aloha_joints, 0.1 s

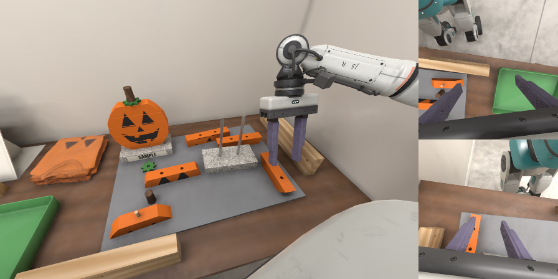R joints 110 77 -100 109 -64 112 -126, 299 -368 171, -38 13 -92, 30 96 1, 60. L joints -25 130 46 116 128 -86 49, 359 255 259, 0 0 -100, 0 100 0, 128. Torso joints 316. Base. Head -30 41. Camera 143 -42 494, 66 -38 -65, -50 -87 0
[-0.430, 2.263, 0.803, 2.026, 2.235, -1.506, 0.853, 1.00, 1.913, 1.348, -1.741, 1.898, -1.110, 1.956, -2.204, 0.47, 0.316, 0.000, 0.000, 0.000, -0.521, 0.710]

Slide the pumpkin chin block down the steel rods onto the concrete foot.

[-0.431, 2.263, 0.802, 2.026, 2.233, -1.505, 0.853, 1.00, 1.860, 1.298, -1.865, 1.692, -1.150, 1.941, -2.389, 0.47, 0.316, 0.000, 0.000, 0.000, -0.521, 0.710]
